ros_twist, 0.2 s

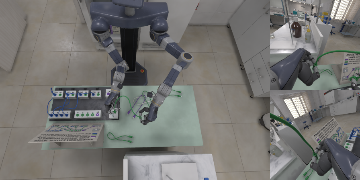R 658 -117 1039, 77 32 -55, 40 -92 2, 3, tips 18 33 107, 18 57 108, 6 45 63, -10 43 56, -22 41 51. L 705 41 1075, 9 -69 -72, -99 -13 0, 3, tips 18 -33 107, 18 -57 108, 6 -45 63, -10 -43 56, -22 -41 51. Base. Camera 853 -33 1963, -36 6 -93, 5 100 4

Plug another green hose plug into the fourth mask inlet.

right_twist: {linear: {x: 0.042, y: -0.200, z: 0.103}, angular: {x: 0.05, y: 0.01, z: -0.53}}
right_gripper: {position: 0.000}
right_thumb: {thumb_x: 0.000, thumb_y: 0.000, thumb_z: 0.000}
right_index: {index_x: 0.000, index_y: 0.000, index_z: 0.000}
right_middle: {middle_x: 0.000, middle_y: 0.000, middle_z: 0.000}
right_ring: {ring_x: 0.000, ring_y: 0.000, ring_z: 0.000}
right_little: {little_x: 0.000, little_y: 0.000, little_z: 0.000}
left_twist: {linear: {x: 0.078, y: -0.160, z: 0.009}, angular: {x: -0.26, y: -0.04, z: 0.10}}
left_gripper: {position: 0.000}
left_thumb: {thumb_x: 0.000, thumb_y: 0.000, thumb_z: 0.000}
left_index: {index_x: 0.000, index_y: 0.000, index_z: 0.000}
left_middle: {middle_x: 0.000, middle_y: 0.000, middle_z: 0.000}
left_ring: {ring_x: 0.000, ring_y: 0.000, ring_z: 0.000}
left_little: {little_x: 0.000, little_y: 0.000, little_z: 0.000}
cmd_vel: {linear: {x: 0.000, y: 0.000}, angular: {z: 0.00}}
